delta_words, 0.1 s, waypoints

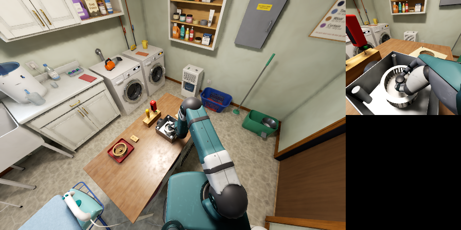R -23 882 575, -62 75 25, 45 8 89, 13, tips 14 27 124, 15 66 125, 7 45 63. Base. Camera 955, 0 78 63, 100 0 0

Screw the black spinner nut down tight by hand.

R left 1 down 1 near 1 tipaway 0 close 13t502506499i500493499m500500500 B500500500
